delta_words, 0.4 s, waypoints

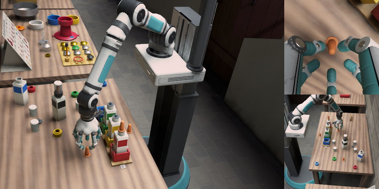R -141 1014 1045, 0 100 0, 10 0 -99, 47, tips 0 -32 147, 30 -10 146, 19 26 146, -19 25 147, -29 -9 146. Base. Camera 1093, 6 56 82, 99 -11 0

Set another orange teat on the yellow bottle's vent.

R right 1 down 23 near 1 tipaway 0 close 9t500506500i496501500m497496500r503496500l504501500 B500500500
